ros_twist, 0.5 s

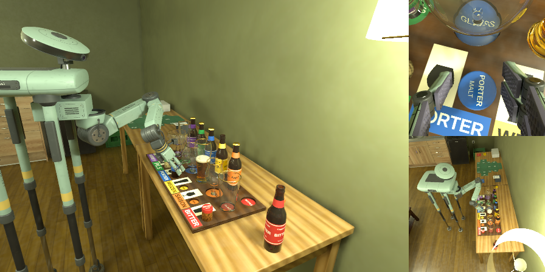R 605 -136 61, 49 21 -85, 39 -92 0, 61. Base. Camera 408 -1194 602, 29 90 -33, 95 -30 2

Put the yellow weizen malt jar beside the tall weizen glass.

twist: {linear: {x: -0.019, y: 0.051, z: 0.119}, angular: {x: -0.01, y: 0.01, z: 0.03}}
gripper: {position: 0.061}
cmd_vel: {linear: {x: 0.000, y: 0.000}, angular: {z: 0.000}}
